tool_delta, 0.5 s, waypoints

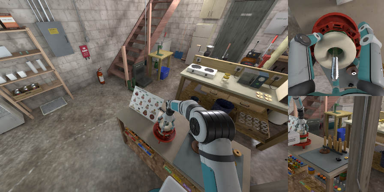R 208 770 500, 0 100 0, 96 0 -29, 106, tips 0 -65 147, 89 -29 145, 34 48 147, -35 48 147, -89 -29 145. Base. Camera 954, 0 66 75, 100 0 0

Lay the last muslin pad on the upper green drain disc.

R500500505500501499502t500499500i500500500m500501500r500501500l500500500 B500500500
